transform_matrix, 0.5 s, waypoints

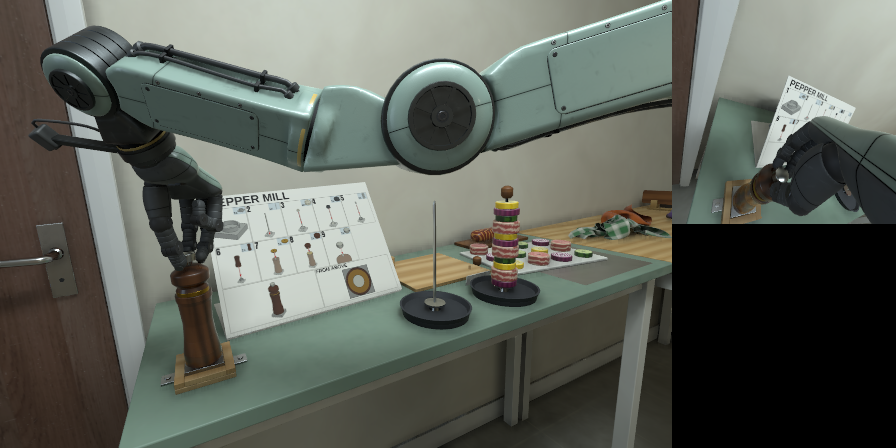R 810 136 200, 0 0 -100, 21 -98 0, 17, tips 20 36 148, 33 73 150, 8 70 150, -14 52 67. Base. Camera 404 488 325, 40 -90 -19, -92 -39 -6
matrix: 0.977 0.214 0.003 0.810 0.214 -0.977 0.001 0.136 0.003 0.000 -1.000 0.200; gripper: 0.017; thumb: 0.020 0.036 0.148; index: 0.033 0.073 0.150; middle: 0.008 0.070 0.150; ring: -0.014 0.052 0.067
base: 0.000 0.000 0.000

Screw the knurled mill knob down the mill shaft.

matrix: 0.977 0.214 0.001 0.810 0.214 -0.977 0.002 0.136 0.002 -0.002 -1.000 0.198; gripper: 0.037; thumb: 0.020 0.027 0.148; index: 0.032 0.085 0.149; middle: 0.008 0.086 0.149; ring: -0.014 0.051 0.073
